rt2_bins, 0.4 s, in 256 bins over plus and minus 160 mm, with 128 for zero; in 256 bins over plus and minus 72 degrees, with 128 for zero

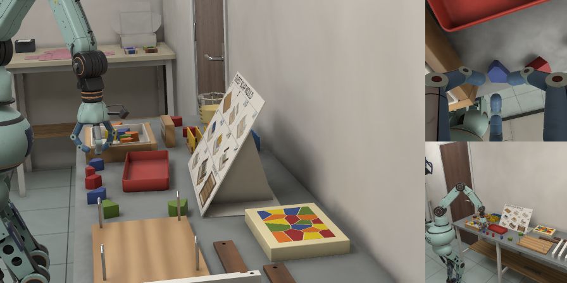R 280 -380 51, 0 0 -100, -82 -57 0, 35, tips 0 -25 133, 22 13 132, -22 13 133. Base. Camera 185 -2310 586, 21 94 -26, 97 -23 -3

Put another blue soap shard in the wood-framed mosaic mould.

0 128 128 115 128 128 128 192 128 128 128 128 128 128 128 128 128 128 128 128
